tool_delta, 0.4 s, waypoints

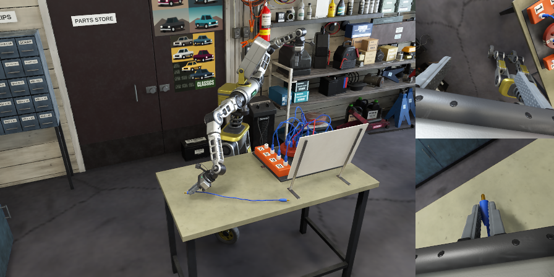R -131 1088 1514, -75 66 -1, 1 3 100, 14. L 629 629 2411, 0 100 0, -42 0 -91, 110. Base. Camera 1151, -2 45 89, 100 4 0

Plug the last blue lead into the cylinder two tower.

R591636511476467525486 L500500500 B500500500
